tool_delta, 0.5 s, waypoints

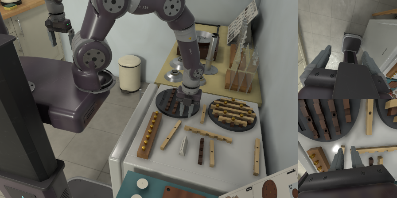R 179 638 720, 0 100 1, 96 0 -27, 24. L -395 473 1005, 0 100 0, 96 0 -27, 94. Base. Camera 704, 2 62 79, 100 -3 0

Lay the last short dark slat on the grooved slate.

R365587514500499497500 L500500500500500500500 B500500500
